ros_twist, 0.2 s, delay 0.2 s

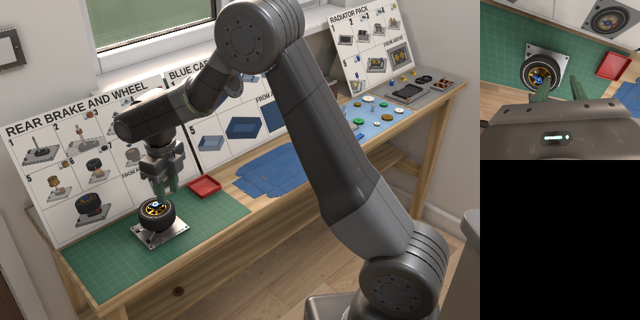R 432 405 87, 0 0 -100, 84 -54 0, 40. Camera -390 294 741, 82 -6 -57, -9 -100 -3

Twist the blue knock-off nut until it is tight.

twist: {linear: {x: -0.057, y: 0.040, z: -0.002}, angular: {x: 0.01, y: -0.01, z: 0.31}}
gripper: {position: 0.040}
